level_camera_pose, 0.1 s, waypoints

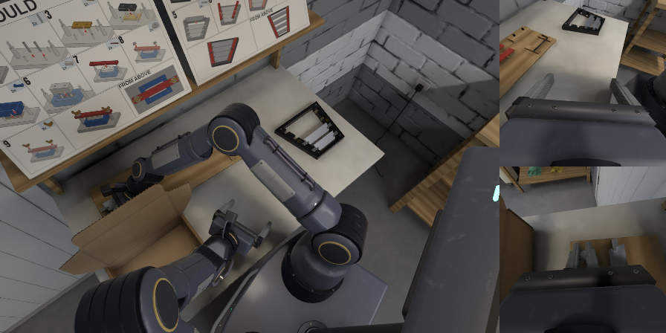R -371 901 297, -57 71 -42, -60 0 80, 11. L 32 806 289, 45 54 71, 85 -1 -53, 110. Base. Camera 1755, 4 88 48, 100 -4 0
R407725324443571458440500580011 L508701322545554571585499447110 B500500500

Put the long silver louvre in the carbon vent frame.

R408724325443571458440500580000 L508701322545553572585499448110
